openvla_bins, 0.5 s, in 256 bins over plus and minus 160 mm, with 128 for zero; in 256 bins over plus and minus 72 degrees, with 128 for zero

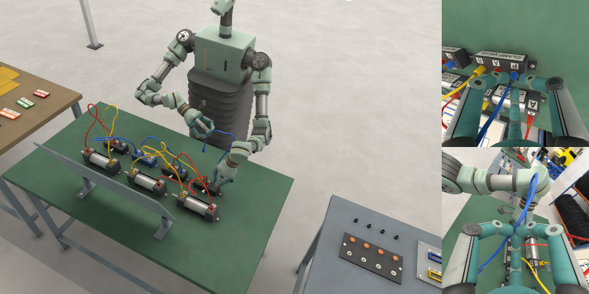R -48 -60 1409, 72 68 -12, -61 54 -58, 2, tips 0 -12 132, 7 5 132, -5 4 132. L -13 170 1454, -40 65 64, 91 24 33, 22, tips 0 16 144, 16 -11 146, -17 -11 146. Base. Camera 1234, 6 -70 -71

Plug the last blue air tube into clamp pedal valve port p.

140 154 144 128 123 123 0 128 128 128 128 128 128 128 128 128 170 74 141 131 119 145 71 128 131 129 128 128 128 128 128 128 128 128 128
